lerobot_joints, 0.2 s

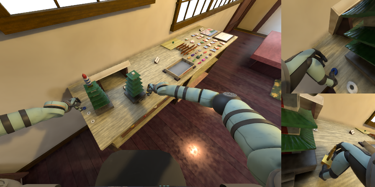R joints 65 36 -78 76 45 -40 98, 596 -54 5, 1 41 -91, 100 -2 0, 21, tips 13 16 90, 14 63 91, 5 37 62. L joints 26 85 -52 114 37 -51 118, 452 396 38, 13 -22 -97, -86 -51 0, 24, tips 13 -14 90, 13 -64 91, 5 -37 62. Torso joints 239. Base. Head 0 46. Camera 141 1 595, 60 0 -80, 0 -100 0
{"right_j1.pos": 65.2, "right_j2.pos": 35.8, "right_j3.pos": -78.3, "right_j4.pos": 75.6, "right_j5.pos": 45.2, "right_j6.pos": -39.7, "right_j7.pos": 98.1, "right_grip.pos": 26, "right_thumb_x.pos": 13.4, "right_thumb_y.pos": 16.1, "right_thumb_z.pos": 90.4, "right_index_x.pos": 13.8, "right_index_y.pos": 62.7, "right_index_z.pos": 91.5, "right_middle_x.pos": 5.3, "right_middle_y.pos": 36.5, "right_middle_z.pos": 62.4, "left_j1.pos": 26.2, "left_j2.pos": 84.6, "left_j3.pos": -52.1, "left_j4.pos": 113.7, "left_j5.pos": 37.3, "left_j6.pos": -50.9, "left_j7.pos": 118.1, "left_grip.pos": 29, "left_thumb_x.pos": 13.4, "left_thumb_y.pos": -14.3, "left_thumb_z.pos": 90.4, "left_index_x.pos": 13.3, "left_index_y.pos": -64.3, "left_index_z.pos": 91.4, "left_middle_x.pos": 5.5, "left_middle_y.pos": -36.8, "left_middle_z.pos": 62.2, "t1.pos": 238.8, "forward.pos": 0.0, "left.pos": 0.0, "turn_left.pos": 0.0, "pan.pos": -0.1, "tilt.pos": 45.7}

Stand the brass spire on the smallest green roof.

{"right_j1.pos": 65.1, "right_j2.pos": 35.7, "right_j3.pos": -78.4, "right_j4.pos": 75.4, "right_j5.pos": 45.1, "right_j6.pos": -39.5, "right_j7.pos": 98.1, "right_grip.pos": 17, "right_thumb_x.pos": 14.4, "right_thumb_y.pos": 21.1, "right_thumb_z.pos": 90.4, "right_index_x.pos": 13.8, "right_index_y.pos": 57.8, "right_index_z.pos": 91.5, "right_middle_x.pos": 5.3, "right_middle_y.pos": 36.6, "right_middle_z.pos": 62.5, "left_j1.pos": 26.2, "left_j2.pos": 84.6, "left_j3.pos": -52.1, "left_j4.pos": 113.7, "left_j5.pos": 37.3, "left_j6.pos": -50.9, "left_j7.pos": 118.1, "left_grip.pos": 29, "left_thumb_x.pos": 13.6, "left_thumb_y.pos": -13.6, "left_thumb_z.pos": 90.0, "left_index_x.pos": 13.1, "left_index_y.pos": -64.3, "left_index_z.pos": 91.3, "left_middle_x.pos": 5.5, "left_middle_y.pos": -36.9, "left_middle_z.pos": 61.7, "t1.pos": 238.8, "forward.pos": 0.0, "left.pos": 0.1, "turn_left.pos": 0.0, "pan.pos": -0.1, "tilt.pos": 45.8}
